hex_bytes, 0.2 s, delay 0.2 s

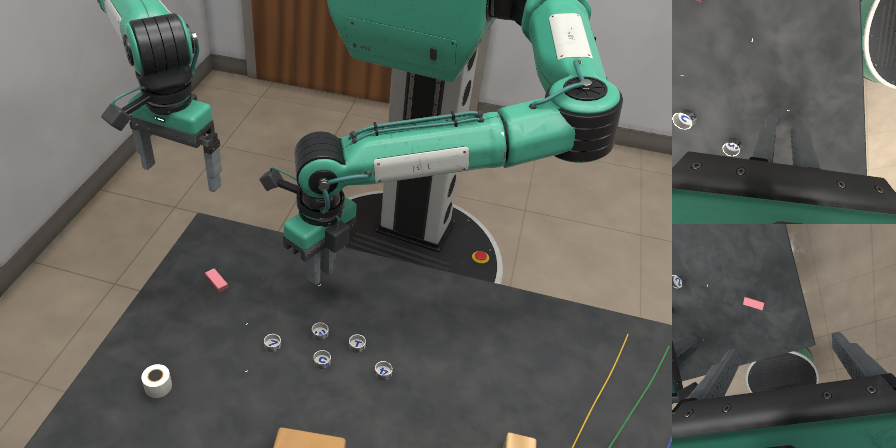R -226 643 839, 0 100 0, -90 0 43, 110. L -14 788 773, -1 100 -1, 69 1 72, 18. Camera 1630, 1 67 75, 100 -1 0

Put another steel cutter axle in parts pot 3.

8008008008008008000007F38008038037FC808D61
